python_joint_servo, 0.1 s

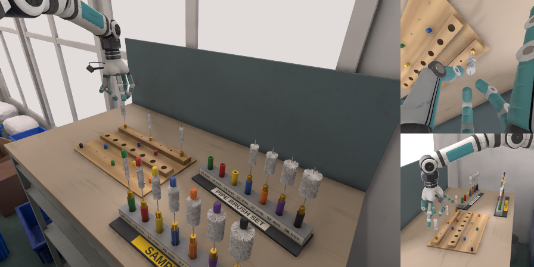R joints -46 69 42 -6 74 42, 574 504 179, 1 -12 -99, 99 11 0, 29, tips 0 -22 147, 113 -37 129, 13 18 147, -13 18 147, -113 -37 129. Torso joints 841. Base. Camera 288 -454 517, 52 71 -47, 81 -58 2
arm.servo_j([-0.807, 1.205, 0.727, -0.098, 1.287, 0.727])
arm.gripper.move(0.029)
arm.move_thumb(0.000, -0.022, 0.147)
arm.move_index(0.113, -0.037, 0.129)
arm.move_middle(0.013, 0.018, 0.147)
arm.move_ring(-0.013, 0.018, 0.147)
arm.move_little(-0.113, -0.037, 0.129)
torso.move(0.841)
base.move(0.000, 0.000, 0.000)

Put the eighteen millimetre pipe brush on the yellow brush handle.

arm.servo_j([-0.808, 1.219, 0.712, -0.098, 1.288, 0.727])
arm.move_thumb(0.000, -0.022, 0.146)
arm.move_middle(0.014, 0.019, 0.146)
arm.move_ring(-0.013, 0.019, 0.146)
